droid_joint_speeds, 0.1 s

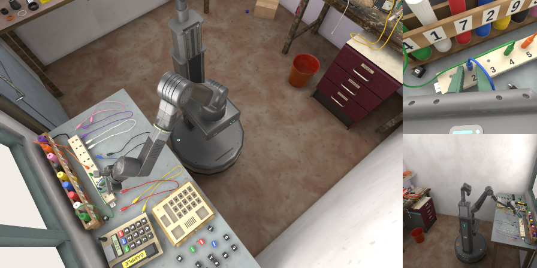R joints 72 43 80 -57 31 80, 149 -694 53, -23 -66 -71, -95 31 2, 21. Torso joints 282. Base. Camera 617 -469 1155, -34 23 -91, 60 80 -2

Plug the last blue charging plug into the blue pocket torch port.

[-0.14, -0.39, 0.36, 0.11, 0.01, -0.20, 0.81, 0.000, 0.000, 0.000, 0.00]
